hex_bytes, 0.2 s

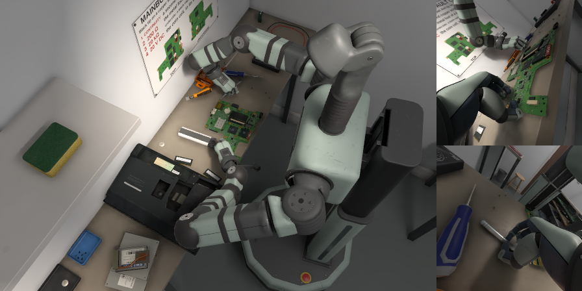R 8 1223 934, 15 98 15, 73 0 -68, 2, tips 15 28 91, 16 46 91, 6 37 52, -9 37 47. L -23 1211 649, -14 91 39, 32 42 -85, 10, tips 14 -22 89, 15 -53 91, 5 -36 63, -8 -34 56. Base. Camera 1971, -3 87 49, 100 4 0

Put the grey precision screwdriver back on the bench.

800800800800800800F5F8027E4802800818800800800800800800800800800800800800800D1E800800800800800800800800800800800800800800800
